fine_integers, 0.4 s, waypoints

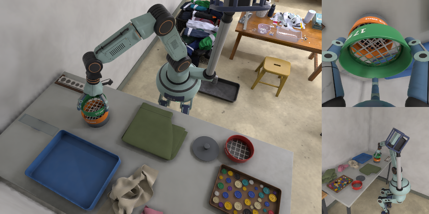R 395 -368 142, 21 -17 -96, 93 35 14, 134, tips 0 -75 148, 65 37 147, -66 38 147. Base. Camera 901 114 968, -56 -14 -82, -23 97 0
39473,-36823,14221,16511,23444,-254,13434,0,-7467,14787,6504,3690,14730,-6608,3767,14700,0,0,0

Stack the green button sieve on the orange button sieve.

39313,-38722,13759,16992,23184,-314,11934,0,-6276,15066,4574,2666,15057,-4680,2709,15097,-1,3,1
